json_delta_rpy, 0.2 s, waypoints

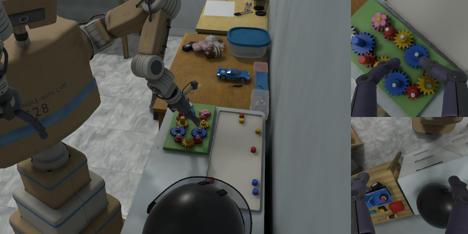R 344 -278 357, 0 0 -100, 0 100 0, 126, tips 0 -74 146, 0 74 147. L 395 329 79, 20 49 -85, 92 -39 -1, 29, tips 0 23 146, 0 -22 146. Base. Camera 921 -544 856, -45 66 -60, 83 56 0

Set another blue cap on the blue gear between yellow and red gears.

{"right": {"position": {"x": 0.3, "y": -0.2, "z": -0.1}}, "left": {"position": {"x": 58.9, "y": -19.6, "z": 0.8}, "rotation": {"roll": 0.0, "pitch": -0.3, "yaw": -13.9}, "thumb": {"thumb_x": 0.0, "thumb_y": 0.3, "thumb_z": 0.0}, "index": {"index_x": 0.0, "index_y": -0.4, "index_z": 0.0}}, "base": {"forward": 0.1, "left": -0.1, "turn_left": 0.0}}
